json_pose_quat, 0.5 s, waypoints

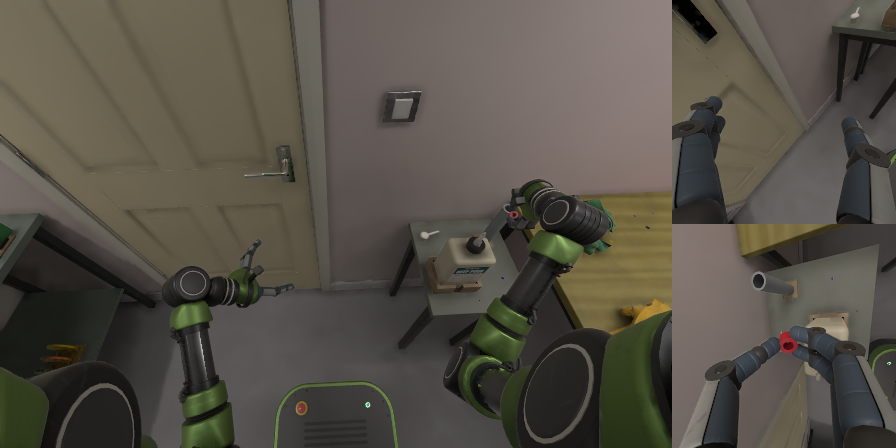R 534 -494 340, 38 -21 -90, -92 -2 -38, 9, tips 0 -12 143, 12 14 145, -12 15 146. L 457 158 234, 73 -41 -54, -66 -62 -43, 126, tips 0 75 145, 12 -74 147, -12 -74 147. Base. Camera 104 -3 929, 57 -2 -82, -4 -100 0
{"right": {"position": [0.534, -0.494, 0.340], "rotation": [0.061, -0.681, 0.698, -0.213], "gripper": 0.009, "thumb": [0.000, -0.012, 0.143], "index": [0.012, 0.014, 0.145], "middle": [-0.012, 0.015, 0.146]}, "left": {"position": [0.457, 0.158, 0.234], "rotation": [0.005, -0.761, 0.438, -0.478], "gripper": 0.126, "thumb": [0.000, 0.075, 0.145], "index": [0.012, -0.074, 0.147], "middle": [-0.012, -0.074, 0.147]}, "base": [0.000, 0.000, 0.000]}

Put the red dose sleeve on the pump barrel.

{"right": {"position": [0.506, -0.427, 0.332], "rotation": [0.025, -0.767, 0.641, 0.015], "gripper": 0.000, "thumb": [0.000, -0.006, 0.141], "index": [0.012, 0.011, 0.144], "middle": [-0.012, 0.011, 0.144]}, "left": {"position": [0.457, 0.158, 0.233]}}
